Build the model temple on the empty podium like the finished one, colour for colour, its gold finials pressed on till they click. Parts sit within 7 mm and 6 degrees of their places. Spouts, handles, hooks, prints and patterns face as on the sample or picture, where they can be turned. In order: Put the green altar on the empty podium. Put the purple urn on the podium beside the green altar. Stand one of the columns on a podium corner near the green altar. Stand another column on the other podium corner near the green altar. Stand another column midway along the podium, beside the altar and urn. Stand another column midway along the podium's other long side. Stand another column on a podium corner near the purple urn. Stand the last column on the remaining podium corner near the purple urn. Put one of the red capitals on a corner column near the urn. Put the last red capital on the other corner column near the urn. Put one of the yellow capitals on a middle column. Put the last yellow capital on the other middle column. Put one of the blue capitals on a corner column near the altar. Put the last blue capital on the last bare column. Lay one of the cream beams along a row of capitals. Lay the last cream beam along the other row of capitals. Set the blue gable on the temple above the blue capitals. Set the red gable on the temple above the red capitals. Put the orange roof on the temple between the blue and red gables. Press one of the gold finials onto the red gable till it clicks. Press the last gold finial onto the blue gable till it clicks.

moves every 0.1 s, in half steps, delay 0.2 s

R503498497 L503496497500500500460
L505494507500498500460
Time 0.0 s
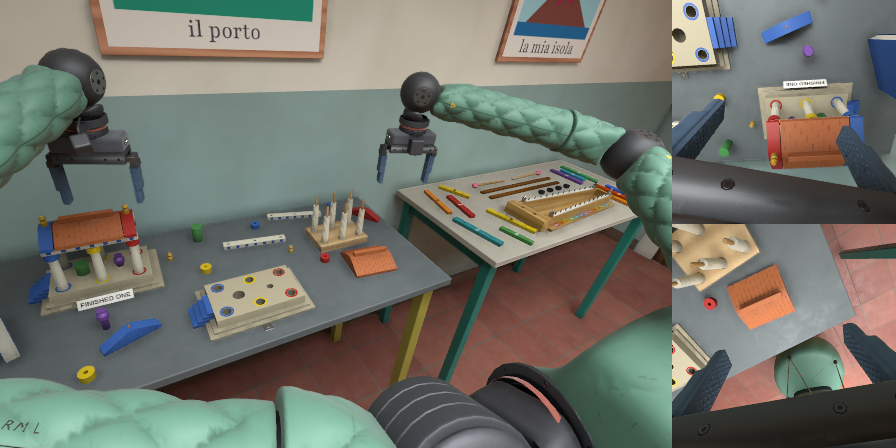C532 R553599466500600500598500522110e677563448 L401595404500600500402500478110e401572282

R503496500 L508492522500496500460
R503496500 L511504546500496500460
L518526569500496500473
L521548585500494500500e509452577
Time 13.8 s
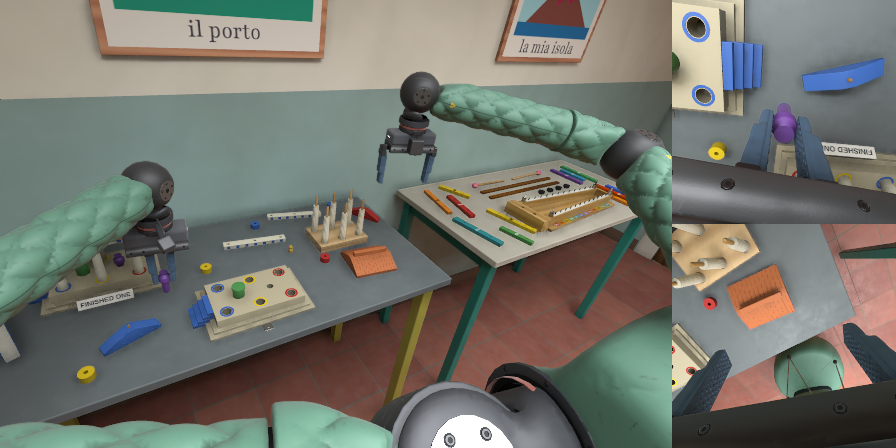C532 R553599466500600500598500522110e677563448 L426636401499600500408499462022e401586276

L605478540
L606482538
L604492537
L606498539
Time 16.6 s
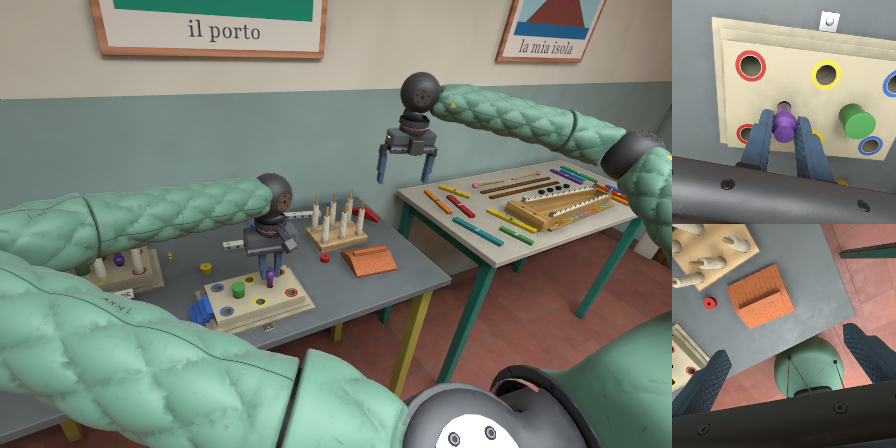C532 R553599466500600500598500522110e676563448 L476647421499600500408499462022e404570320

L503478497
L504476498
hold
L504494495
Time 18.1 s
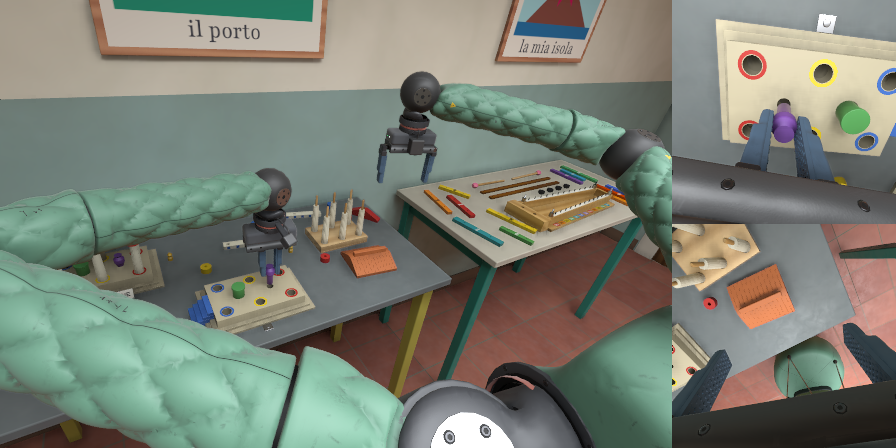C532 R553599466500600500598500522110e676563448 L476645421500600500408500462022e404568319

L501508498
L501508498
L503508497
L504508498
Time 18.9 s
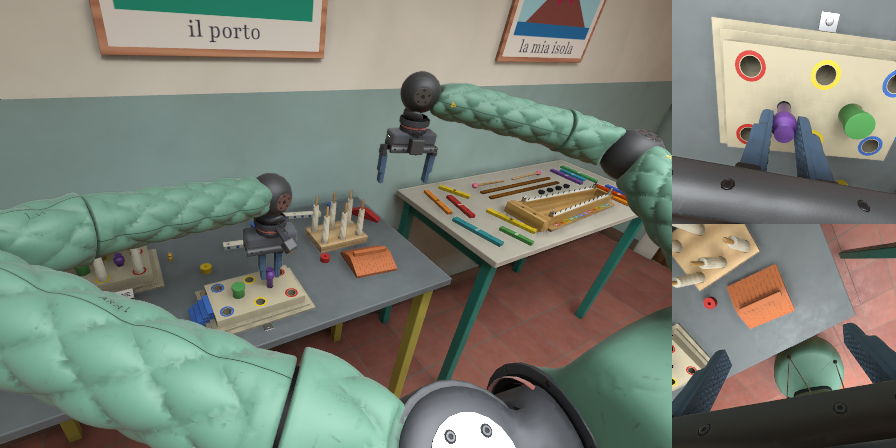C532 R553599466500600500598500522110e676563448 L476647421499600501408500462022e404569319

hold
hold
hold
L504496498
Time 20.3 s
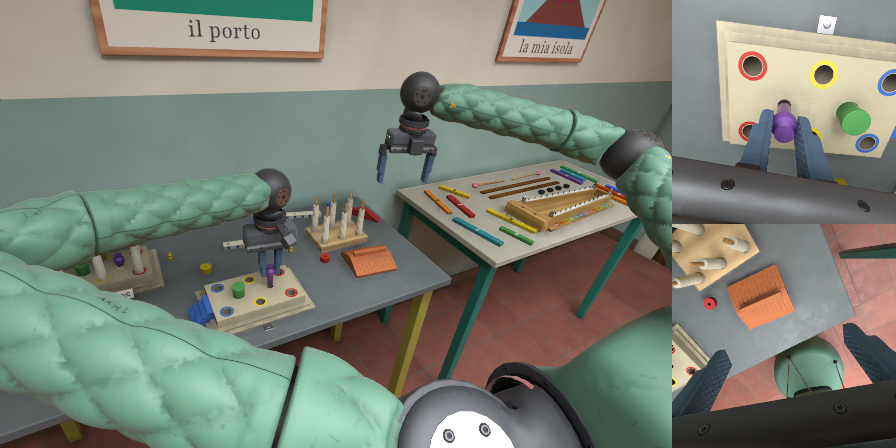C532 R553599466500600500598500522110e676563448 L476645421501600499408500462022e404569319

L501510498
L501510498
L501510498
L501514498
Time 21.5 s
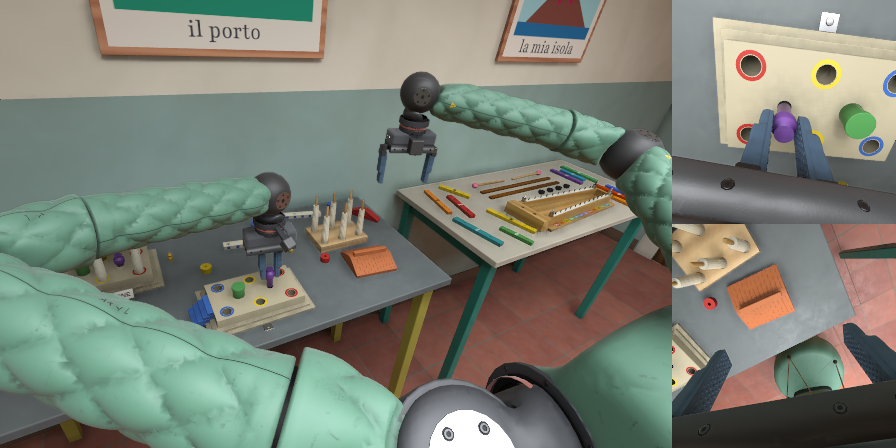C532 R553599466500600500598500522110e676563448 L476647421500600500408500462022e404570319

L504498495
hold
L503502497
L501504498
L501506498
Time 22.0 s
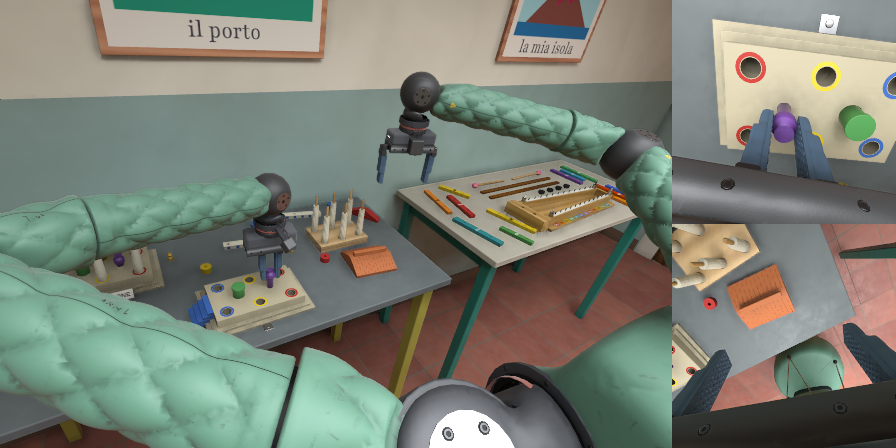C532 R553599466500600500598500522110e676563448 L476647421501600499408500462022e404570319

L503508500
L504508498
L503508497
L501508498
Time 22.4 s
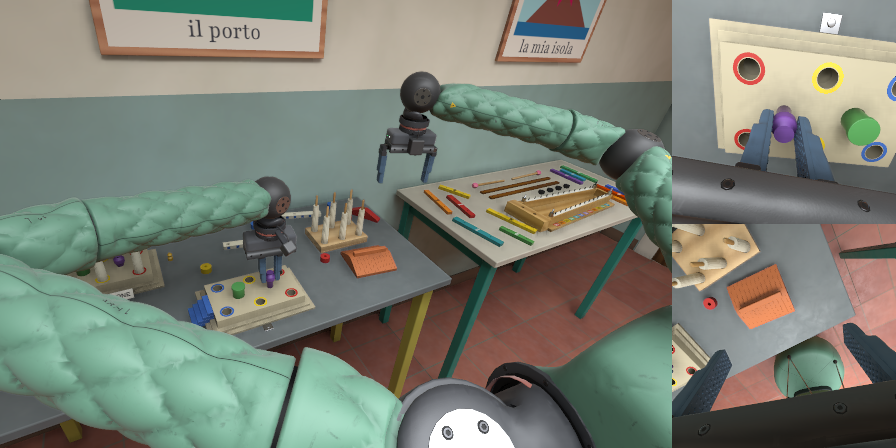C532 R553599466500600500598500522110e676563448 L476650421501600499408500462022e404571319

L501510498
L503508500
L503504500
hold
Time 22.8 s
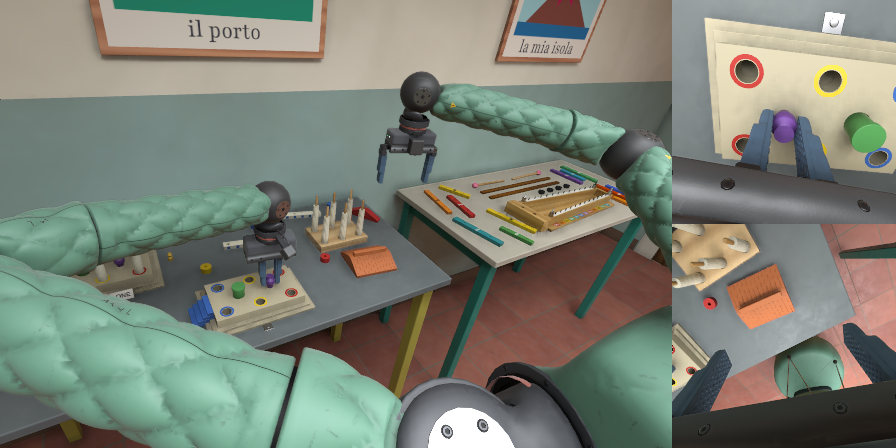C532 R553599466500600500598500522110e676563448 L476652421501600499408500462022e404572320

hold
L501498498500500500516
hold
hold
hold
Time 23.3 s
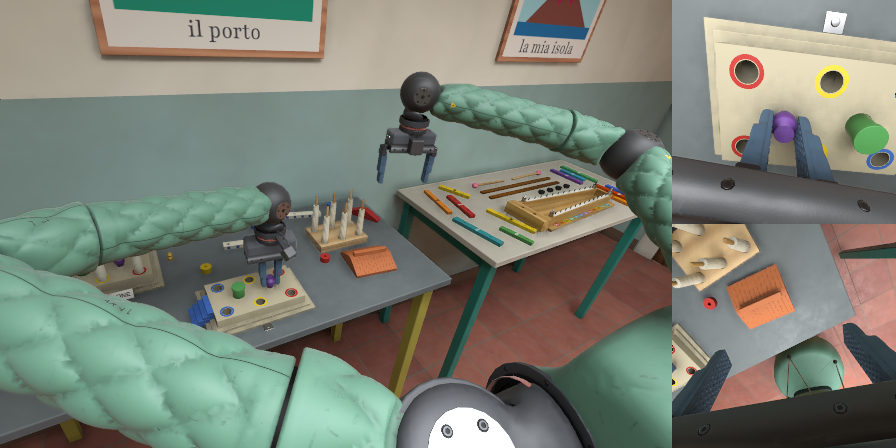C532 R553599466500600500598500522110e676563448 L476653421500600499408500462026e404572320

R510496500 L501488498
R525496510 L501470498
R546496523 L509446508e506482515
R568498533 L520424527e513466534
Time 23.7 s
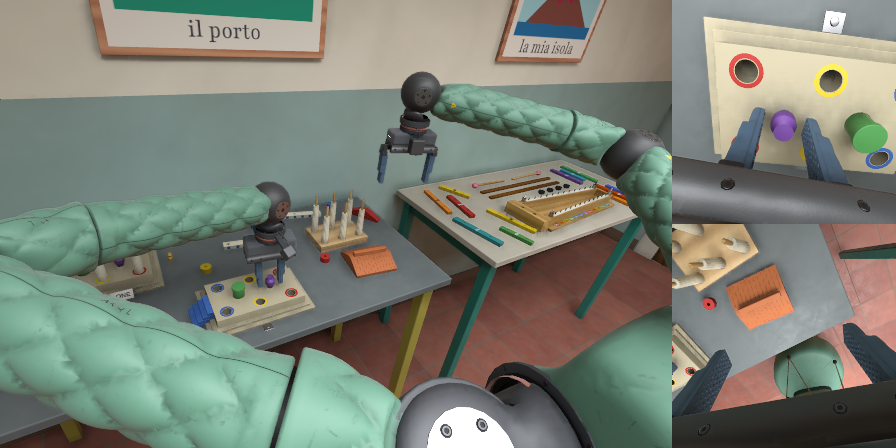C532 R554599467500600500598500522110e677563448 L476652421501600499408500462038e404572320

R575498539 L531414547e521456556
R564498532 L542420566e528454575
R540496520 L547428578
R518498507 L549438582
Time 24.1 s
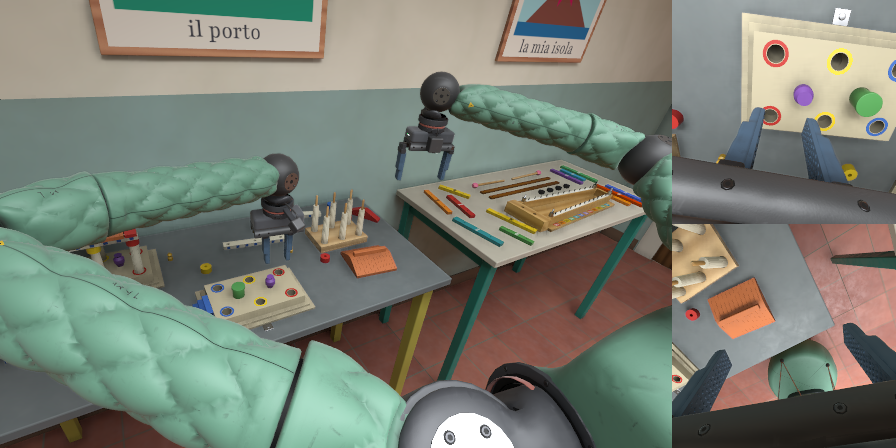C532 R567599474500600500598500521110e687564446 L480636428500600499408500462038e406566325

L551442586
L552448588e553464599
L556450589e559464598
L558456590e563474599
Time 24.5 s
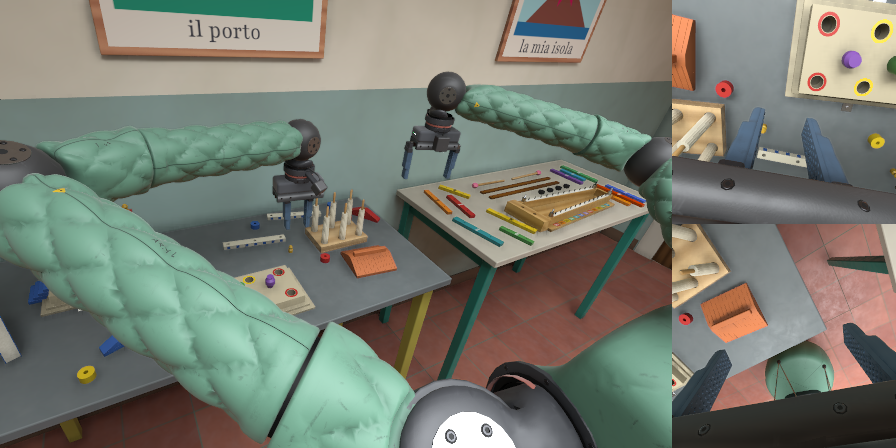C532 R570599476500600500598500522110e691565445 L490624446501600499408500462038e414557342

L558468593e566484599
L557490594e566498599
L549520579e558512587
L533560554e540530567
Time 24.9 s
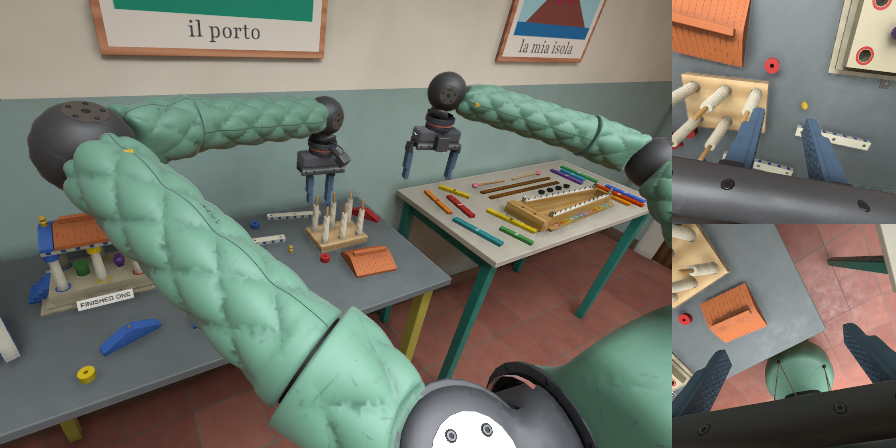C532 R570599476500600500598500522110e691565445 L502617466500600499408500462038e427550361

L517590527e521544546
L505602507503500500500e509554533
L501596498e505550525
L500574497
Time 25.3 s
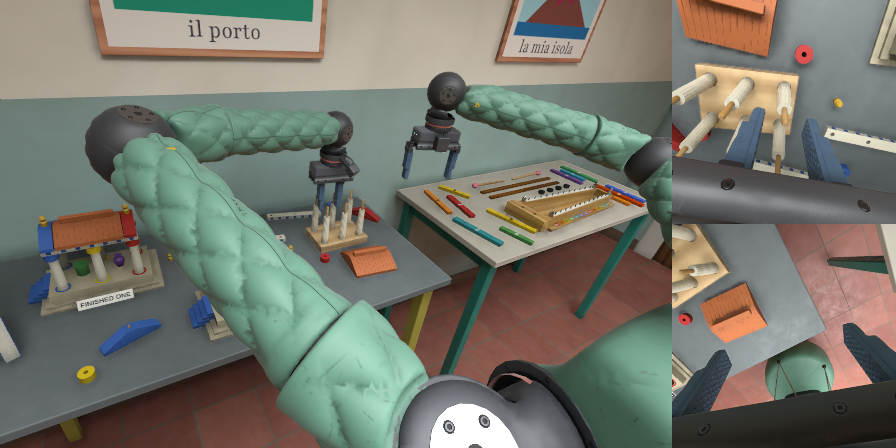C532 R570599476500600500598500522110e691564445 L508631476500600499408500462038e435553374

L501544498
L503518497502500501500
L503502497
hold
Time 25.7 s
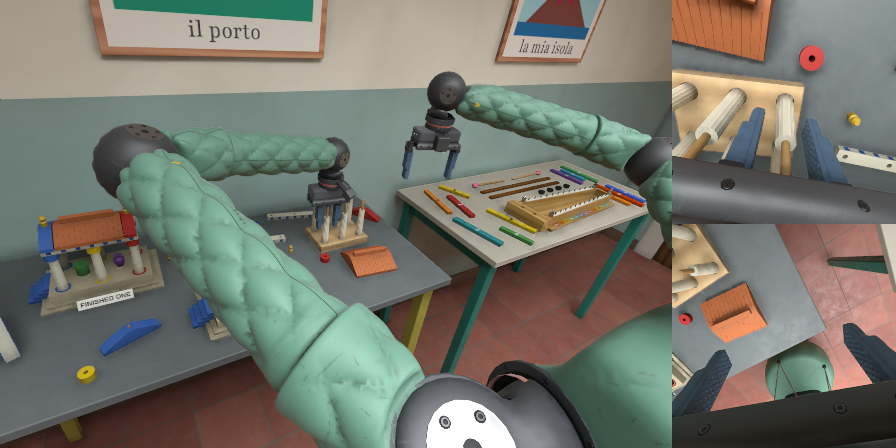C532 R570599476500600500598500522110e691565445 L508645476501600500408500462038e434560376

hold
hold
hold
R503496497
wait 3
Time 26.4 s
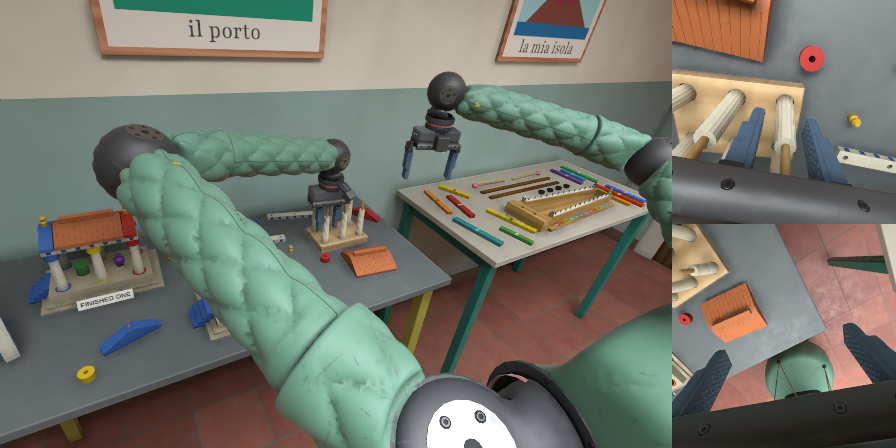C532 R570599476500600500598500522110e691565445 L508645476500600500408500462038e434561376

L501496498500500500462
hold
hold
hold
hold
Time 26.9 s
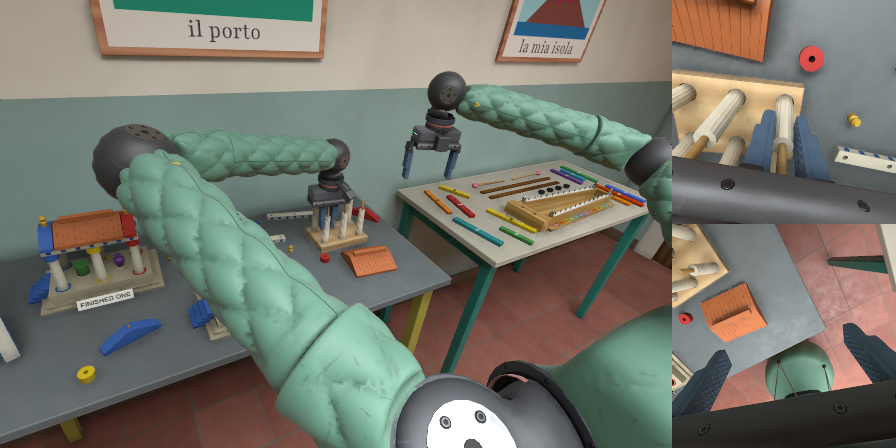C532 R570599476500600500598500522110e691564445 L508645476500600500408500462017e434561376

hold
L501490498
L501474498
L496456489
L485444472e488482480
L468444450
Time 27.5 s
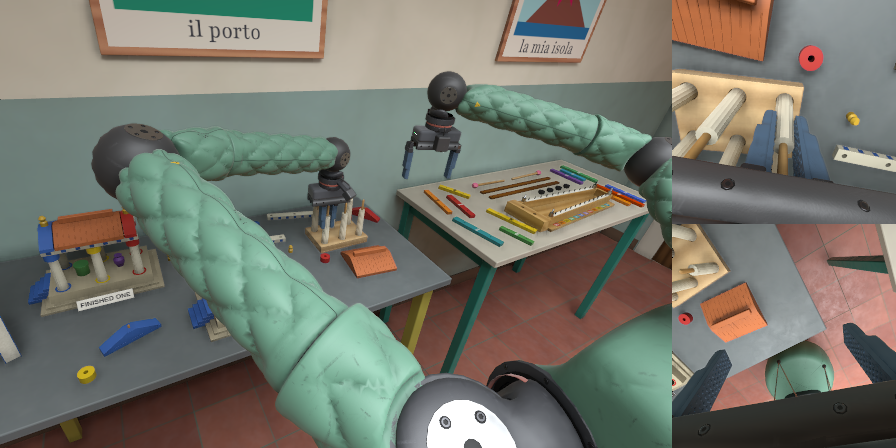C532 R570599476500600500598500522110e691564445 L508643476500600500408500462016e434560376

L454452428
R501496498 L445464416
L442470410e452502423
L442474410e453504419
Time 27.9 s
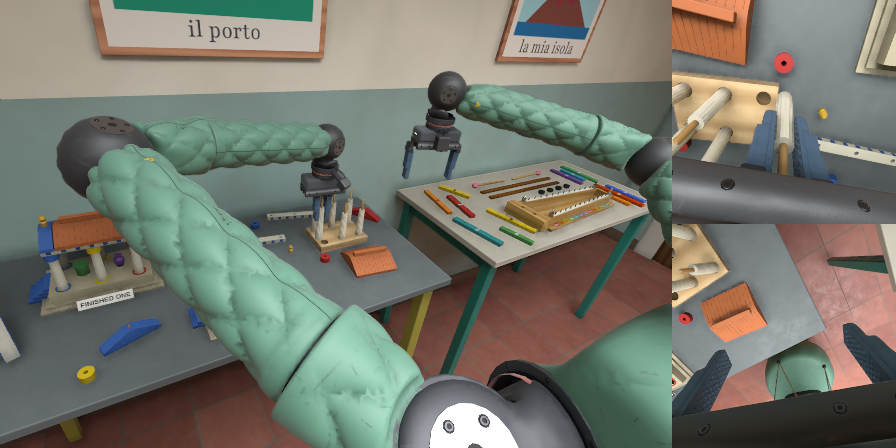C532 R570599475500600500598500522110e691564445 L502633467500600500408500462016e427556365

L445476410e456512419
L445478410e458516416
L442478410e461518413
L442478410e463522410
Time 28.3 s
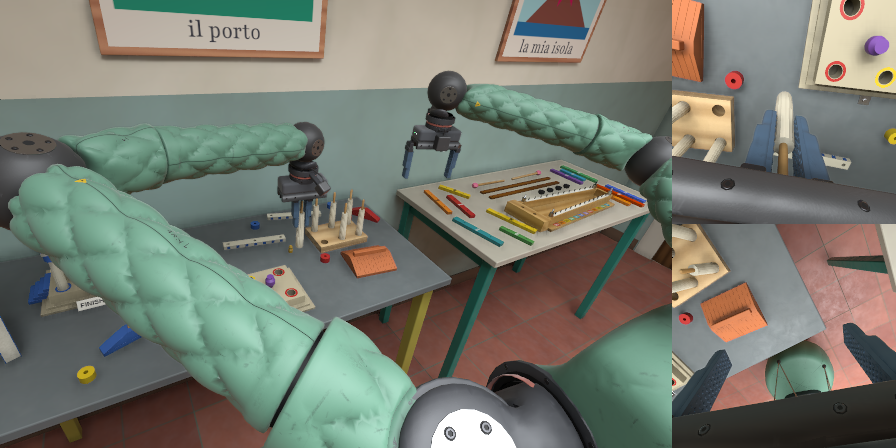C532 R570599476500600500598500522110e691564445 L489628448500600501408501462016e416557346

L440478409e466526407
L443482409
L445486410
L444494411
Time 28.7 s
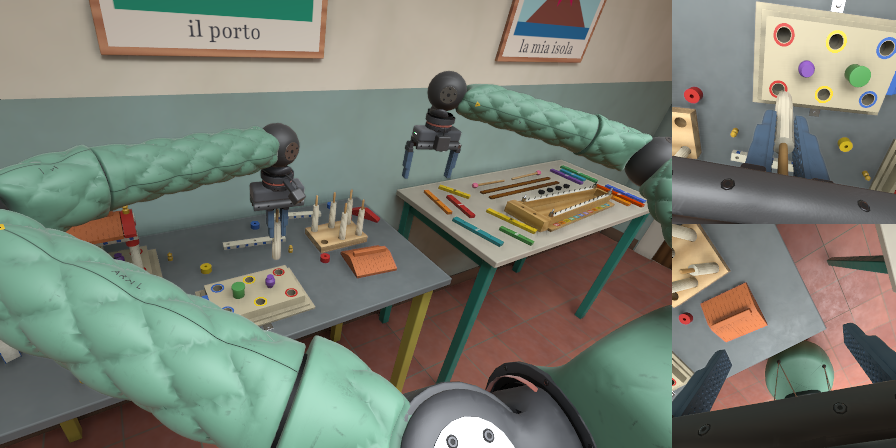C532 R570599476500600500598500522110e691565445 L476624429500600501408501462016e407561323

L442500410
L447516414
L453538425
L465552442
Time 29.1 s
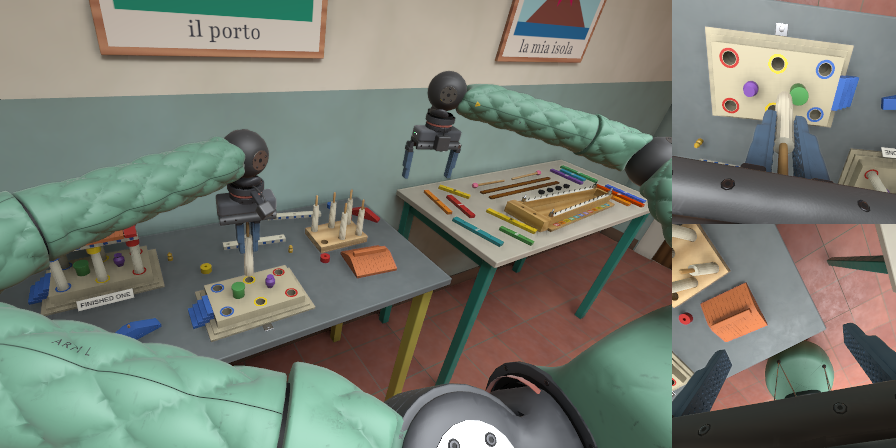C532 R570599476500600500598500522110e691565445 L464623410500600501408501462016e401571300

L483550470
L495536488
hold
L501500498
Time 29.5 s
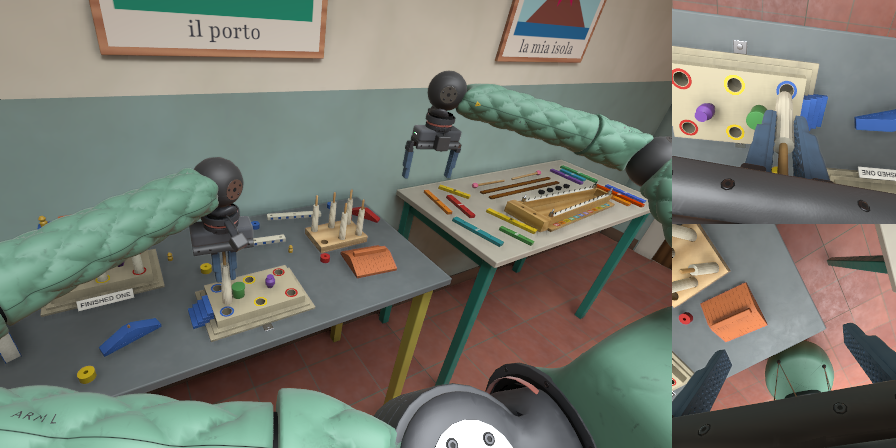C532 R570599476500600500598500522110e691565445 L456633398500600500408500462016e400581285

hold
hold
L503504497
L503510497
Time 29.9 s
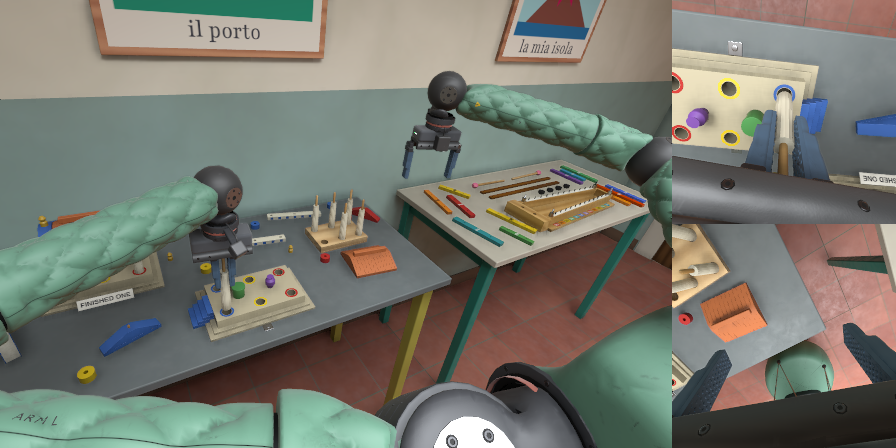C532 R570599476500600500598500522110e691565445 L456635398500600500408500462016e400582284

L501512498
L503512500
L503516500
L501522498
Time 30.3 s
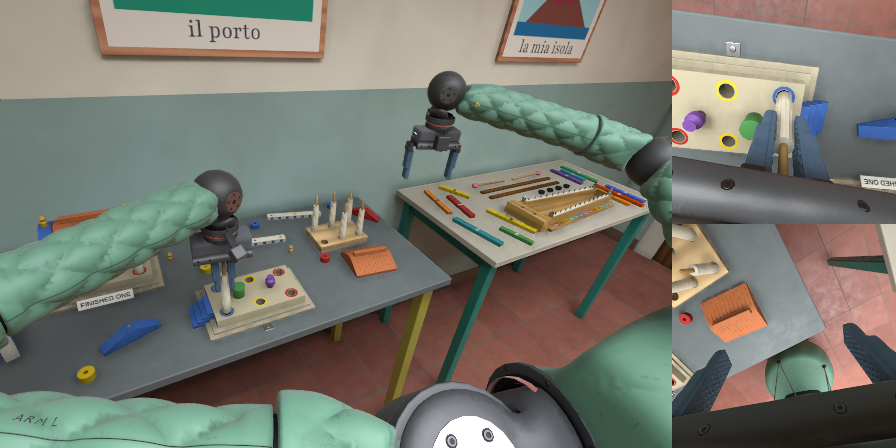C532 R570599476500600500598500522110e691565445 L456637397500600500408500462016e400582284

L501520498e499494507
L501514498
hold
hold
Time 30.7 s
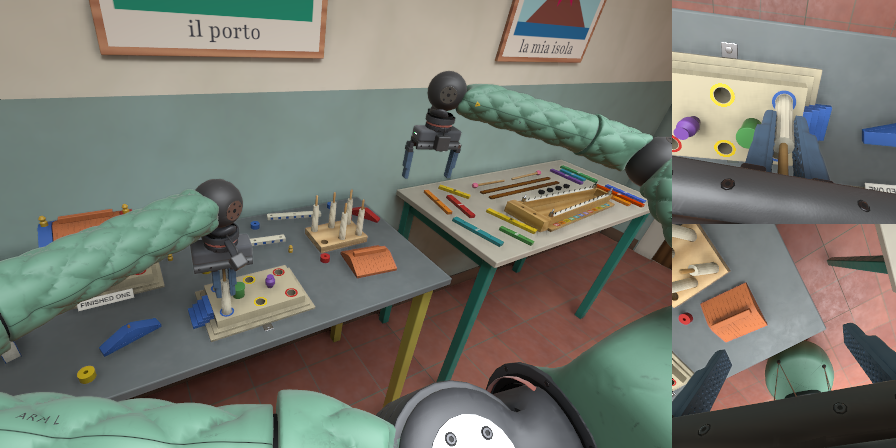C532 R570599476500600500598500522110e691565445 L456642398500600500408500462016e400582284

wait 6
L503496497500500500520
hold
hold
L503496500
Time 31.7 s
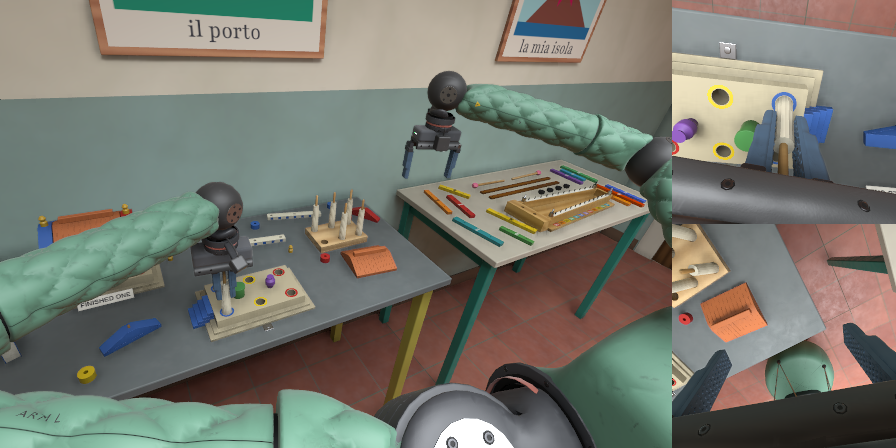C532 R570599476500600500598500522110e691565445 L456643398500600500408500462016e400582284

L503486500
L501468498
L501440498
L503412500
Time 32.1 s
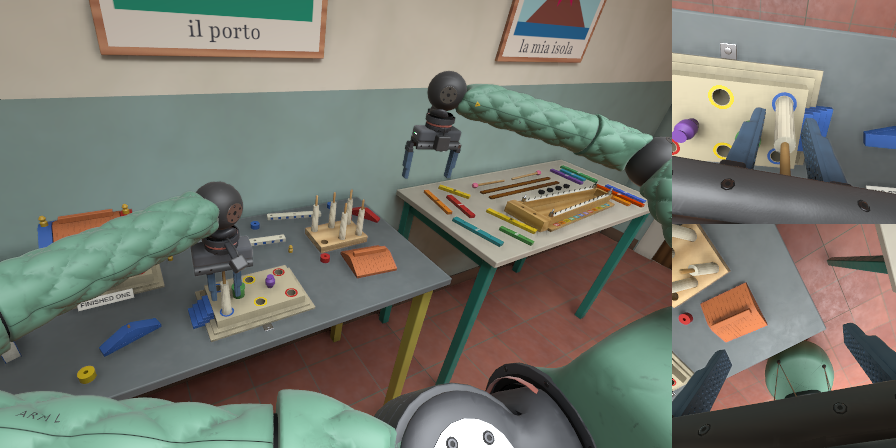C532 R570599476500600500598500522110e691565445 L456642398500600500408500462036e400582284

L508396506
L513392521e503456544
L524414546e505442569
L537444575e511434600
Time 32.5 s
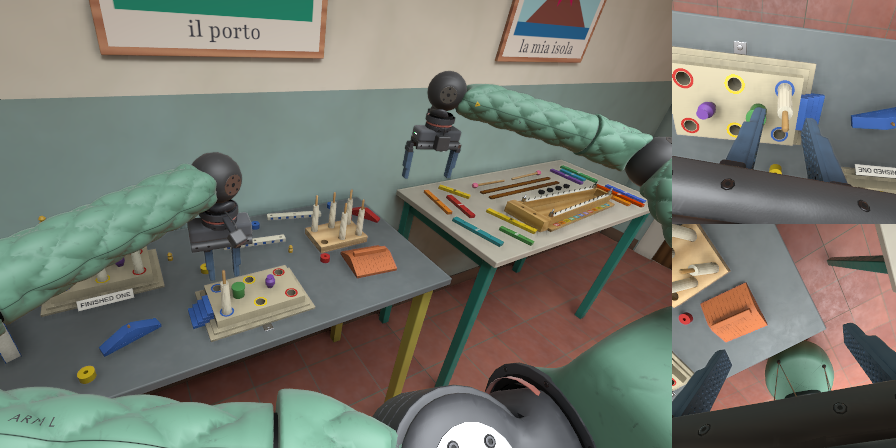C532 R570599476500600500598500522110e691565445 L456626398500600500408500462036e400579285

L546472595e515438616
L549488601e521446622
L551496602e527450621
L551498602e534452622
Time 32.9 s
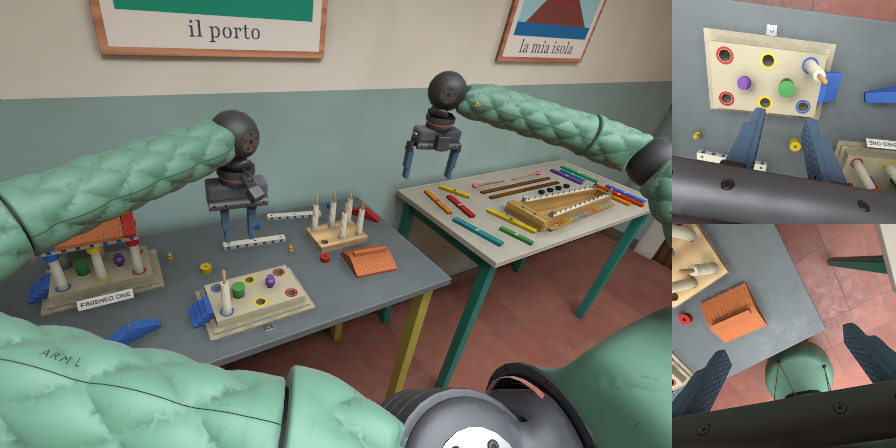C532 R570599476500600500598500522110e691565445 L463614413500600499408500462036e402567302

L551496602
L550496599
L551498602
L551498605e552476616
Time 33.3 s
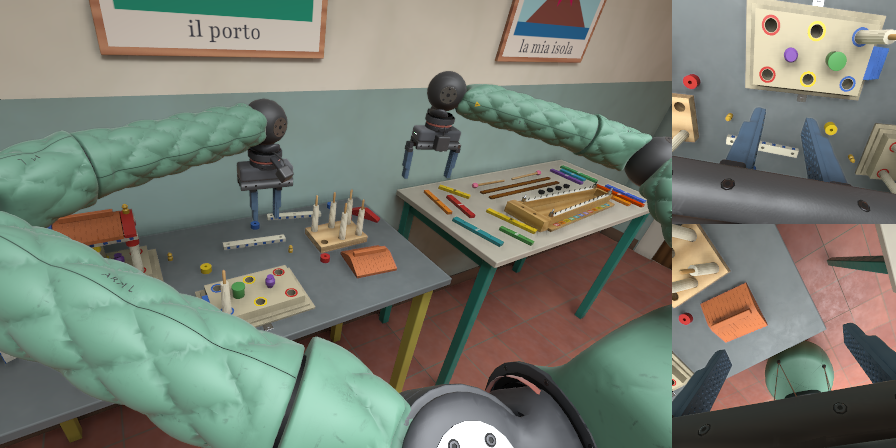C532 R570599476500600500598500522110e691565445 L473613434500600499408500462036e408557326

L551498602e557478613
L549496601e558486605
L549498601e562494606
L549498601e568496606
